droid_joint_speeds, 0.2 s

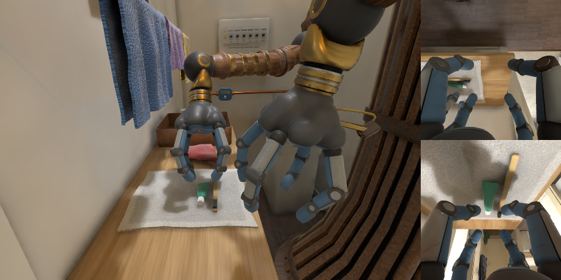R joints -30 14 1 76 27 -77 -112, 569 174 933, -2 50 -87, -73 58 35, 64, tips 0 -42 179, 42 0 179, 0 42 179, -42 0 179. L joints 70 75 -145 122 23 -56 40, 438 316 978, 26 0 -96, -69 70 -19, 99, tips 0 60 179, 60 0 179, 0 -59 179, -59 0 179. Torso joints 668. Base. Camera 534 632 1202, 3 -93 -36, -100 -2 -3

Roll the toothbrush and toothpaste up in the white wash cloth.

[-0.01, -0.02, 0.00, 0.03, -0.04, -0.01, 0.09, 0.67, 0.000, 0.000, 0.000, 0.000, 0.000, 0.000, 0.000, 0.000, 0.000, -0.005, 0.000, 0.000, -0.04, 0.01, 0.01, -0.02, 0.06, -0.01, -0.01, 0.49, 0.000, 0.000, 0.000, 0.000, 0.000, 0.000, 0.000, 0.000, 0.000, 0.000, 0.000, 0.000, 0.000, 0.000, 0.000, 0.00]
